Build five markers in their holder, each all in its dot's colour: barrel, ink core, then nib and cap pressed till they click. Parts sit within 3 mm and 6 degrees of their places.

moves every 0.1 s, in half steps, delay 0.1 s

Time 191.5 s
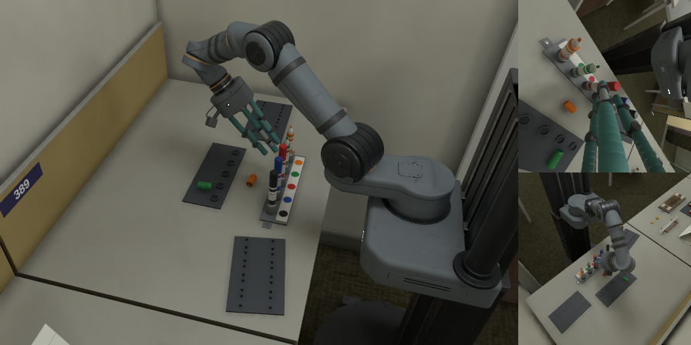C541 R511702509559577476579439501036e507621492

R477520514457466551500
R479522515459466552500
R483524516463466553500
R487526513467466555500
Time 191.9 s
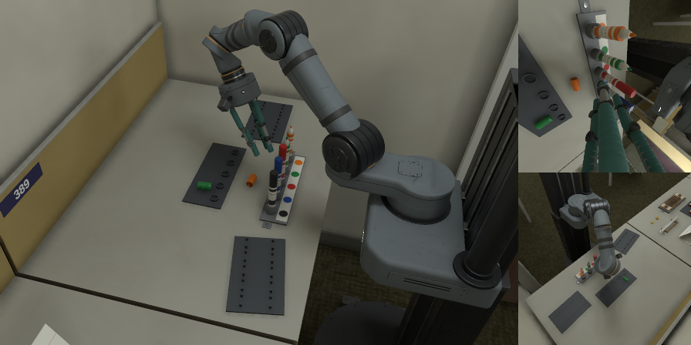C541 R507707513536586464590478537033e515618499

R491526511469466556500
R492528514470468557500
R492528514475470557500
R493530512478470559500
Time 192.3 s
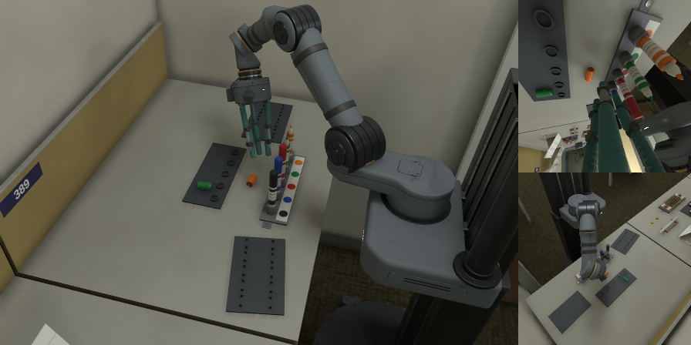C541 R505713515511586450578524558033e523618509

R492530509480470560500e537528548
R493530508483472560500
R493530508485476556500
R497526505488480551500
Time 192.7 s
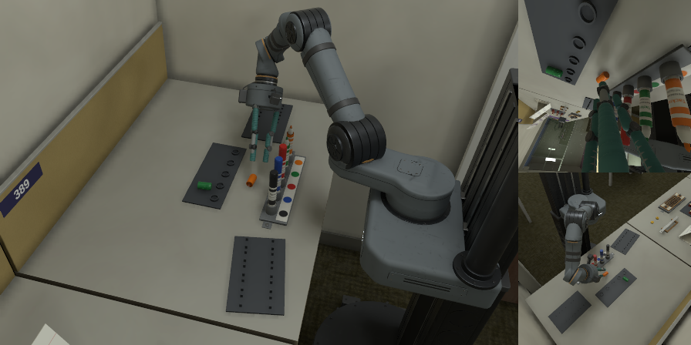C541 R503719517487578439545560566033e531624520

R497520501494486536500
R498512496498492520500
hold
R499502497499500502500
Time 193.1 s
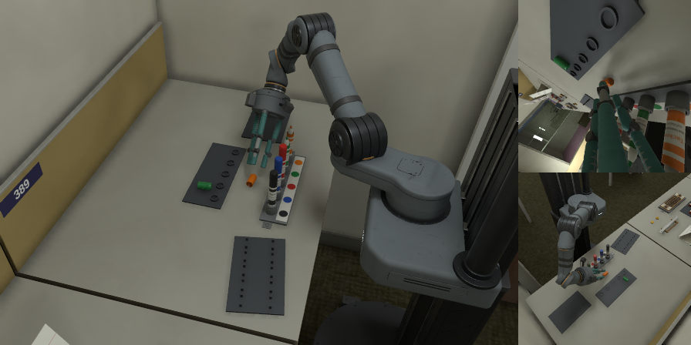C541 R503723517476571433524571566033e535630527

R500500500
hold
R499502497
R496516488
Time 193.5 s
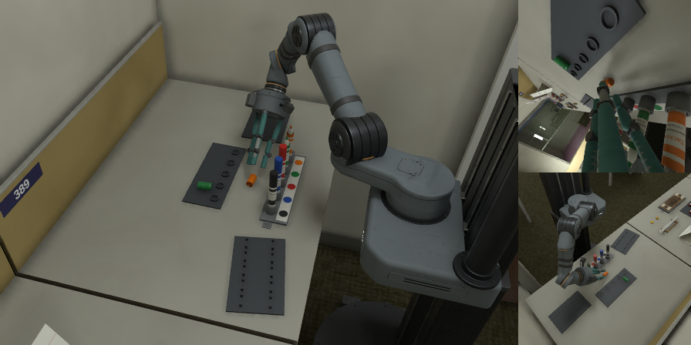C541 R502723517476571433524571566033e536630527

R491528476
R488534469
R488530469
R492522479
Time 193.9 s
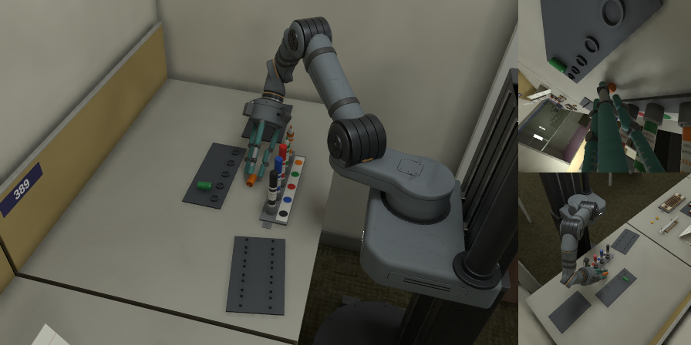C541 R500729512476570433524571566033e533632526

R496514488502500501489
hold
hold
hold
